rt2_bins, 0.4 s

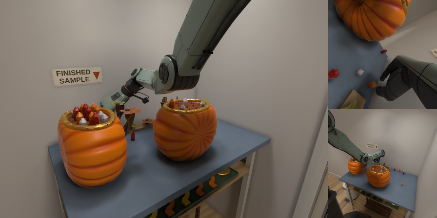R 734 -107 67, 41 -8 -91, 19 98 0, 8, tips 19 37 148, 21 76 150, 8 52 89, -13 49 79. Base. Camera -13 336 414, 64 -70 -31, -74 -68 2

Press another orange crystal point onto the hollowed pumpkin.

0 130 128 127 128 128 128 236 128 128 128 128 128 128 128 128 128 128 128 128 128 128 128
